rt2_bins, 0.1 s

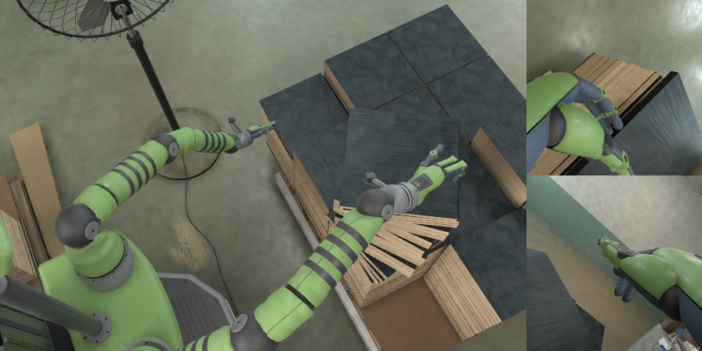R 931 -162 1221, 48 -9 -87, 88 13 46, 0, tips 73 112 91, 22 80 122, 5 84 130. L 792 571 490, 98 6 -17, 18 -35 92, 52, tips 15 -7 146, 23 -75 144, 6 -74 143. Camera 410 -478 2505, 11 39 -91, 90 -44 -8

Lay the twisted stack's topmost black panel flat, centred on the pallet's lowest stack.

0 128 128 128 128 128 128 255 128 128 128 128 128 128 128 128 128 128 128 128 128 128 128 144 128 128 128 128 128 128 128 128 128
